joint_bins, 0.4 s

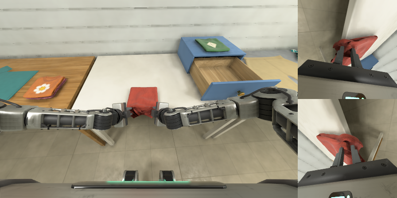R joints 64 31 -109 114 8 -63 22, 418 -33 817, 63 27 -72, -77 10 -63, 22. L joints 60 48 -106 120 4 -54 15, 413 110 817, 63 -28 -72, 77 9 63, 22. Torso joints 439. Base. Head 0 52. Camera 116 0 1305, 62 0 -78, 0 -100 0

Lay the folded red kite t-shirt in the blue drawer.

121 128 121 141 104 108 128 61 118 131 124 140 100 112 128 59 128 128 128 128 128 128
